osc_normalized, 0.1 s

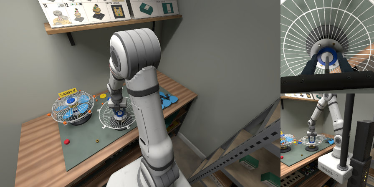R 471 20 111, 0 0 -100, -45 -89 0, 52. Base. Camera -2 111 707, 66 -35 -67, -47 -88 0

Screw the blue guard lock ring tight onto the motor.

[0.000, 0.000, 0.000, 0.000, 0.000, 0.000, -0.22, 0.000, 0.000, 0.000]
